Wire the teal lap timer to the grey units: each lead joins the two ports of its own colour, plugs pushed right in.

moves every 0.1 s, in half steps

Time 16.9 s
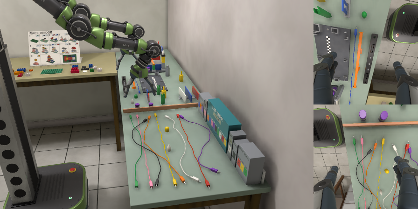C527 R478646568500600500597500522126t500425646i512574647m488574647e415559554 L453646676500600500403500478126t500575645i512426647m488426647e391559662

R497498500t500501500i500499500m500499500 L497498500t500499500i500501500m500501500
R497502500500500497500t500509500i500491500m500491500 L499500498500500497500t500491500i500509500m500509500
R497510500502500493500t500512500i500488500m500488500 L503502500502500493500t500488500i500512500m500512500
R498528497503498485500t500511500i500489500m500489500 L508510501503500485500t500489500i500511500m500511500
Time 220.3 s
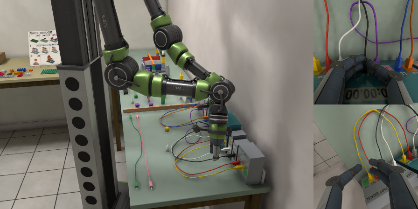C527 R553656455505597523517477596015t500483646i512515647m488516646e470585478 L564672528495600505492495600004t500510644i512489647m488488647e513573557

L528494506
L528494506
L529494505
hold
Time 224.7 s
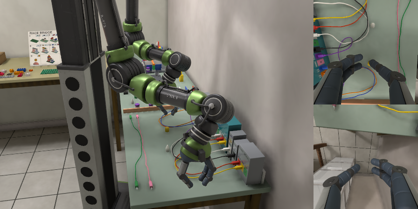C527 R529648408508600498595493532025t500478646i512520647m488520646e474584468 L512651530510599488401510503015t500517646i512485647m488485647e468585601

R479492468489524493500 L454470516514464517500
R483492473491520495500 L464476513515472516500
R488494482495516497500 L476484509513482513500
R490496488496510498500 L484490505509488508500
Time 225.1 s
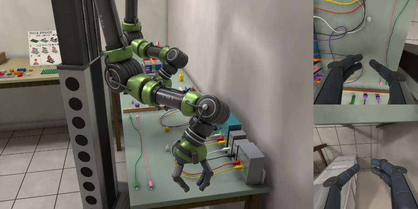C527 R527647404510599492597492521025t500478646i512520647m488520646e473584468 L506647532503600497401502486015t500517646i512485647m488485647e467585602

R495498494
hold
L497498502
hold
hold
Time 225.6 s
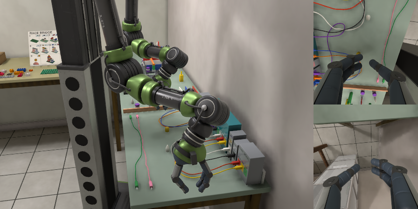C527 R526646402511599490598491518025t500478646i512520647m488520646e473584468 L505646533500600500402500483015t500517646i512485647m488485647e467585602

B498502500
B491509500
B481519500
L495498507500500500500 B471529499
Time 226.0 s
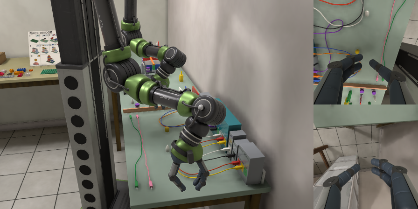C527 R523648407510599491598492518025t500478646i512520647m488520646e470584472 L502646537500600500402500483015t500517646i512485647m488485647e464585607

B464536499
B458542499
B455545500
B455546499
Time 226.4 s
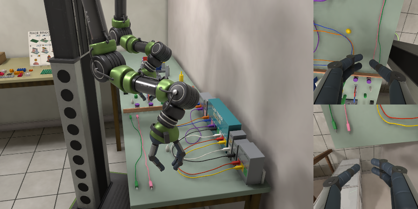C527 R507646429511599490598491518025t500478646i512520647m488520646e456584492 L486646560500600500402500483015t500517646i512485647m488485647e451585626

L503500498 B457543499
B462538499
B468531500
B476524500
